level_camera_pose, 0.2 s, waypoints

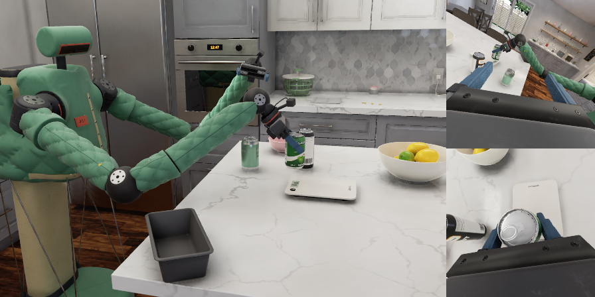R 244 414 1422, 67 73 -9, -13 0 -99, 66. L 121 236 1904, -6 7 -100, -97 -22 4, 110. Camera 552, -1 28 96, 100 2 0
R561603605567573491487500401066 L530559726494507400403478504110

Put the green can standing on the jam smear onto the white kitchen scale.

R578607593562573472460500408063
